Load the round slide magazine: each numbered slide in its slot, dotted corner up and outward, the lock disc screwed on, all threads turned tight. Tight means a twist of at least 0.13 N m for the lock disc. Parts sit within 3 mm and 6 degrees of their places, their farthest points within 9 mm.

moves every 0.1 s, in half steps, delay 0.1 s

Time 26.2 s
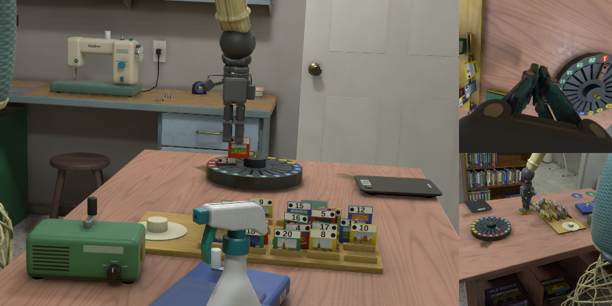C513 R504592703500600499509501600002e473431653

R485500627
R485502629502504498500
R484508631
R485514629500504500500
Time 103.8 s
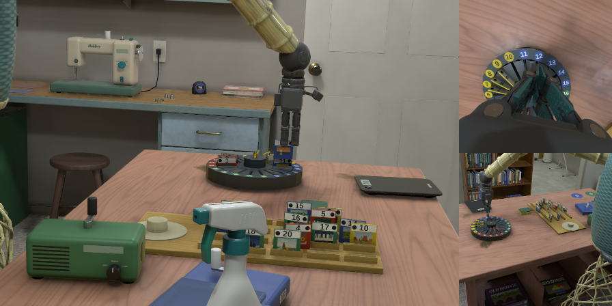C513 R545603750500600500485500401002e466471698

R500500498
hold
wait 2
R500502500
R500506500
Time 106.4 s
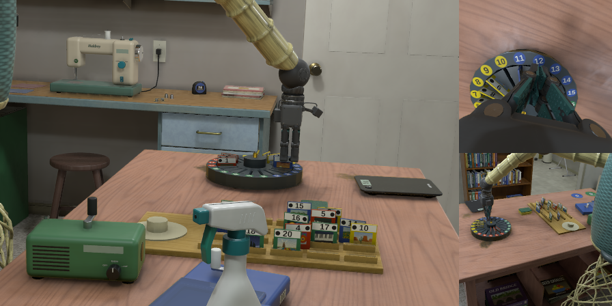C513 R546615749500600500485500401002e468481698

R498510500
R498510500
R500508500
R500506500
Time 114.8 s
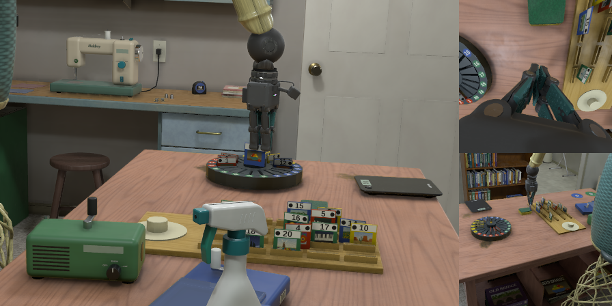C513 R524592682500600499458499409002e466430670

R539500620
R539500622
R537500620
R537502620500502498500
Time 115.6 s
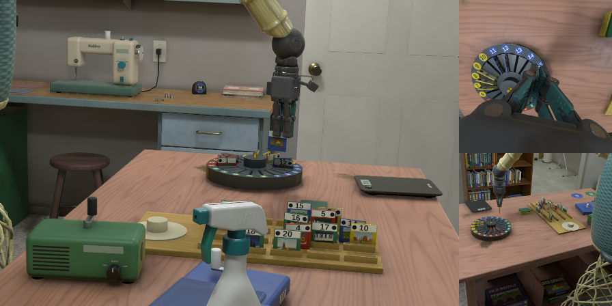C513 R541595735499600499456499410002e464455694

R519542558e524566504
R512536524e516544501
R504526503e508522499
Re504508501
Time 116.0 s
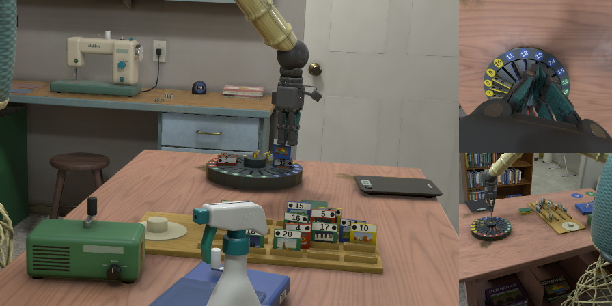C513 R543603743500600500456500410002e467466695

R498502498
hold
R500500500
hold
hold
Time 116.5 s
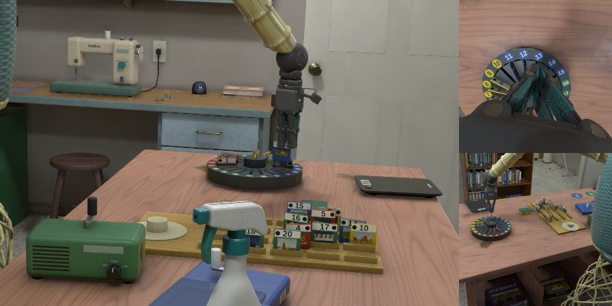C513 R543603742500600500456500410002e467466695

R500498498
hold
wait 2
R500502500
R500504500
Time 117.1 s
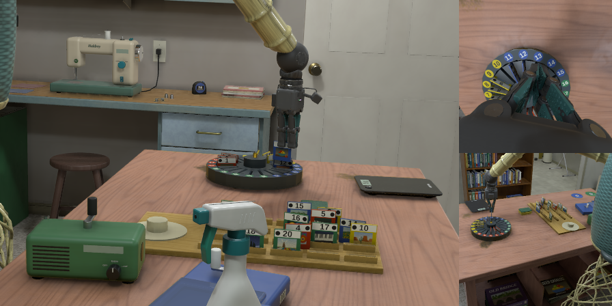C513 R543603742500600500456500410002e467466695

R498508500
R498510500
R500510500
R500510500
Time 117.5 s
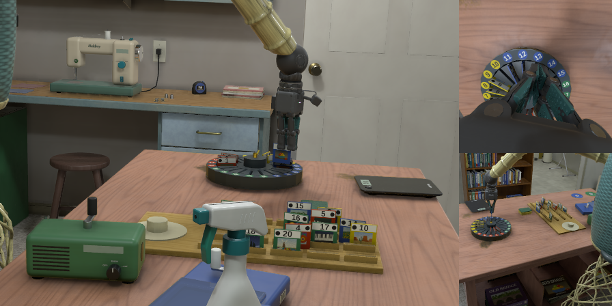C513 R543605742500600500456500410002e467467695

R500510500
R500510500
R500510500
R500510500
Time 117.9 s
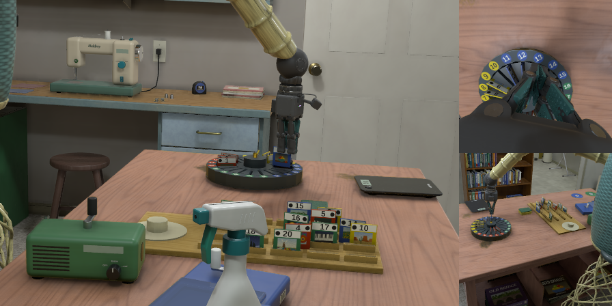C513 R543608742500600500456500410002e468469695

R500510500
R498510500
R498510500
R500510500
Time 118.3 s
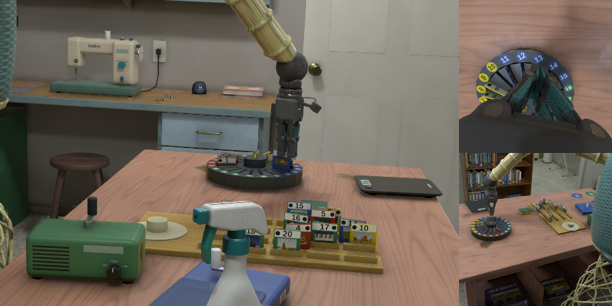C513 R543610742500600500456500410002e468471695

R500510500
R500510500
R500508500
R500508500
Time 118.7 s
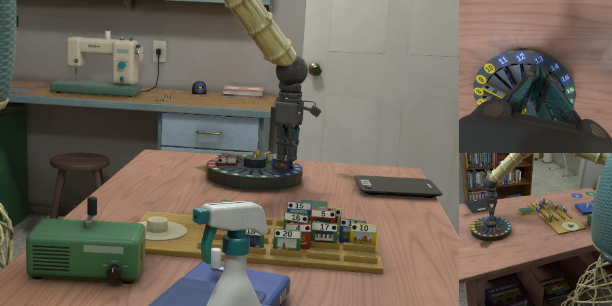C513 R543613742500600500456500410002e468473695

R500510500
R500510500
R498510500
R498510498
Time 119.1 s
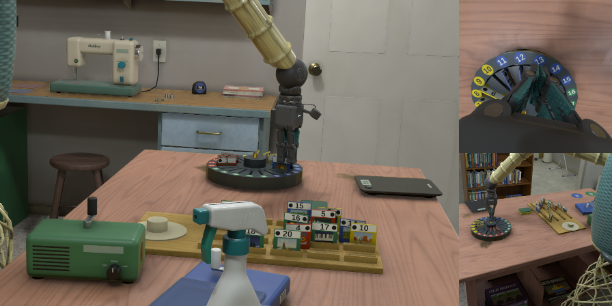C513 R543615742500600500456500410002e469475695

R498510500
R500510500
R500510500
R500508500
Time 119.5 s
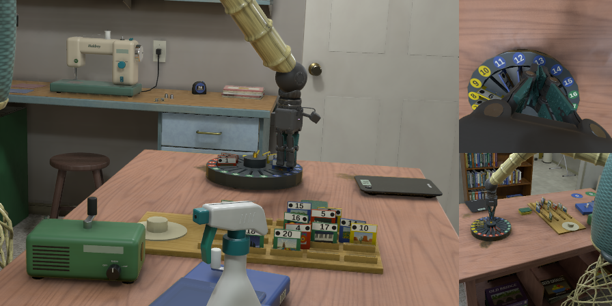C513 R543617742500600500455500410002e469477695

R500506500
hold
hold
R500500500
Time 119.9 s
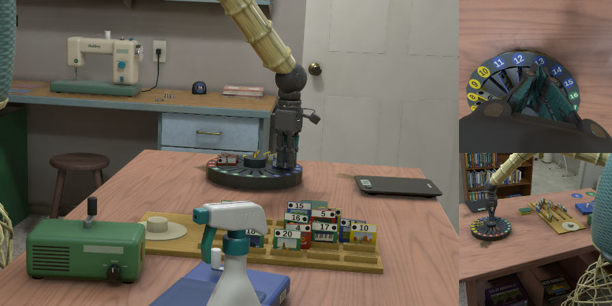C513 R543617742500600500456500410002e469477696

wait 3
R500500500500500500510
R500500500500500500503
R500498500
R500488500
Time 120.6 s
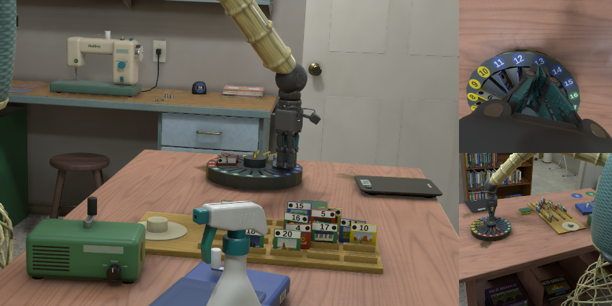C513 R543617742500600500456500410002e469477695

R501472494500504500500
R502452478500510500500
R503444458500520500500
R507452434500542500500
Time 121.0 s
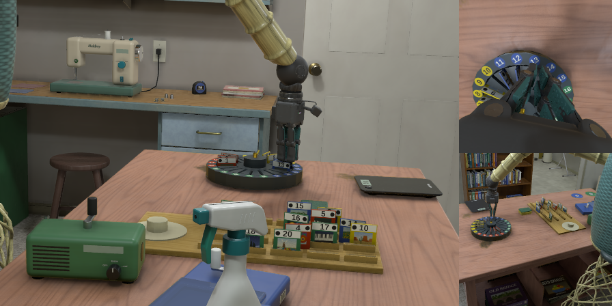C513 R544608737500600500448501414008e468468694

R511466411500562502500
R514478393500574502500
R516486381500580500500
R514492379500582500500
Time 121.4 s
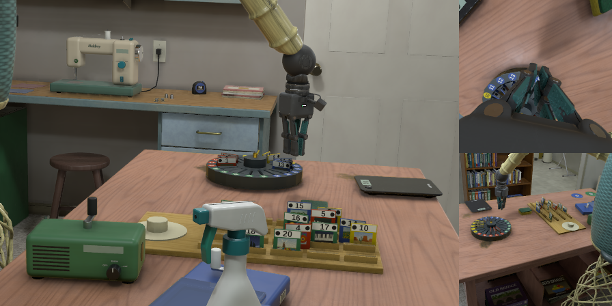C513 R547603715500600501412501453008e469457688

R512496376500584502500
R516496379500584502500
R516500379498582500500
R514500379498582500500
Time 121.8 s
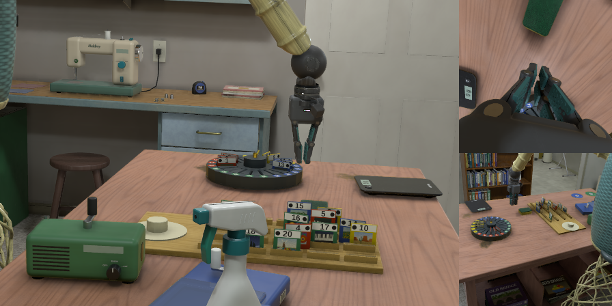C513 R550602688500600500401500515008e472453682

R512500378500582500500
R514500379500582500500
R514500379498582502500
R514500381498582502500
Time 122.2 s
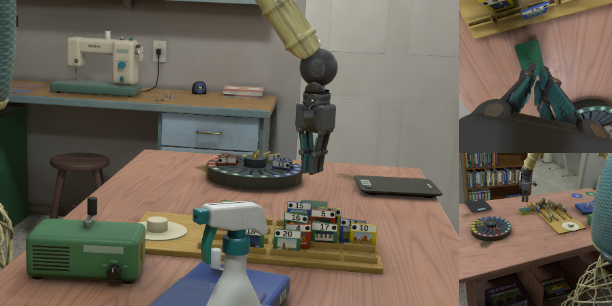C513 R553602661500600500429500571008e476454675

R514500379500584500500
R514500377500584498500
R514500381498580500500
R512504392498572500500
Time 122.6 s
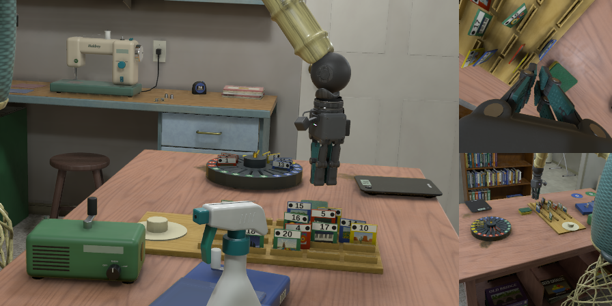C513 R556603634500600500485500599008e481457667

R511504409500564500500
R508504424500554500500
R507506442498540500500
R504508464498526500500
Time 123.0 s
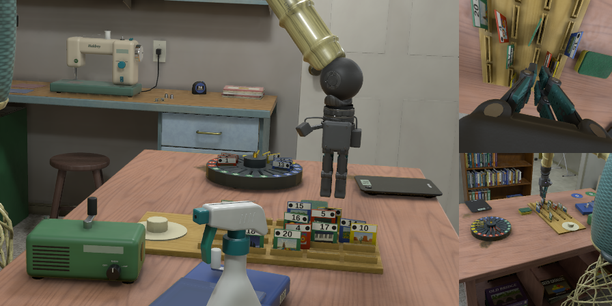C513 R558604617500600500527500596008e485462660

R503506484500514500500
R499502494
R498500498
hold
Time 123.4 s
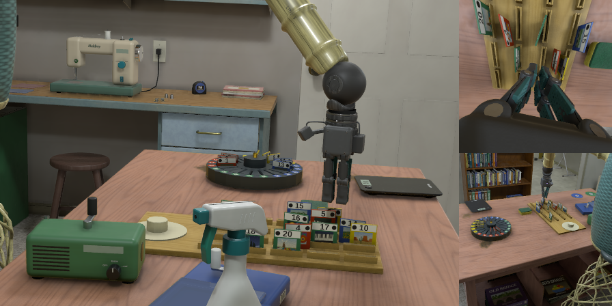C513 R559605614500600500533500595008e486463659

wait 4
R498498502
hold
hold
R506502499
R513506496
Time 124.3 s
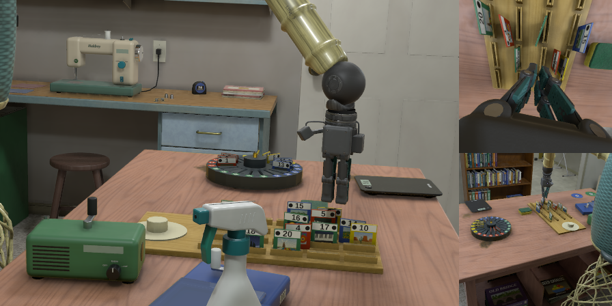C513 R559605615500600500532500595008e486463659

R521514493
R524520492
R517524495
R506528499
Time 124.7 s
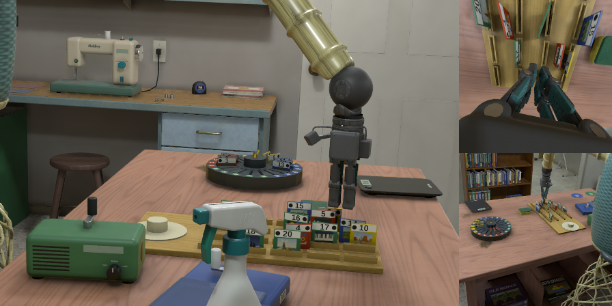C513 R563608613499600500532500595008e488469657

R502528502
R500524500
R500522500
R500516500
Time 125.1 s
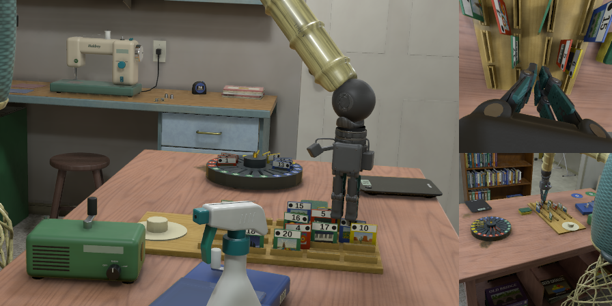C513 R564615613499600500532500595008e489474656

R500508500
R498500500498500498492
hold
R498498502500500500500
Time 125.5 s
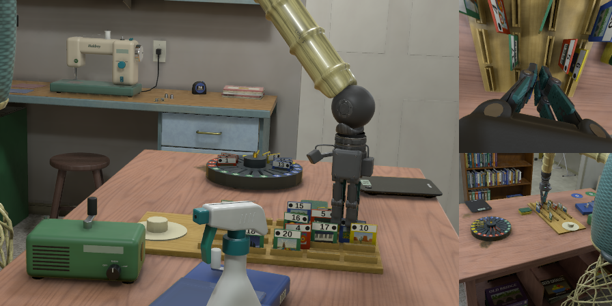C513 R564616613500600500532500595003e489474656

hold
R500498500
R500486500
R500468502
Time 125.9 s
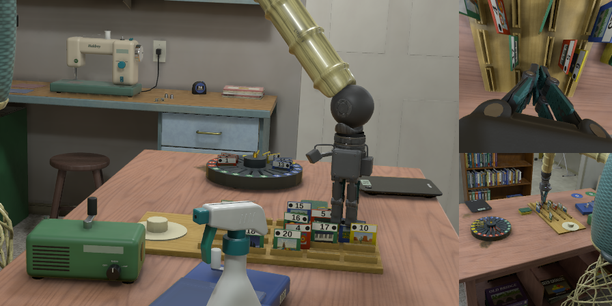C513 R564616613500600500532500595002e489473656

R500438502
R497418508500496500500
R491416539500482500500
R485428577500464502500e461440550
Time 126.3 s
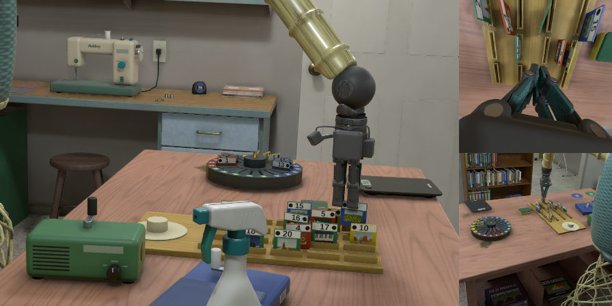C513 R564602614501600500530500596002e485461659

R478450606498444502500e460452558
R474472621500430502500e461458552
R475486626500424500500
R475492626500422500500
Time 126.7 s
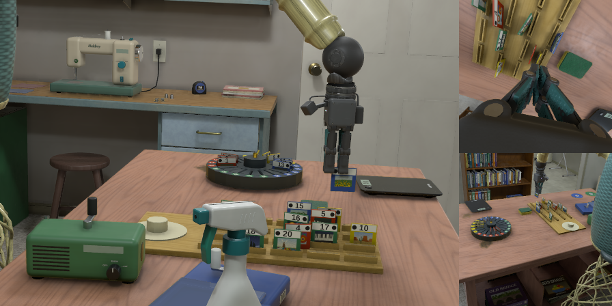C513 R559592638500600500485500599002e477451671

R475496628500420502500
R475498628500422502500
R475500630502422500500
R474500623502424500500
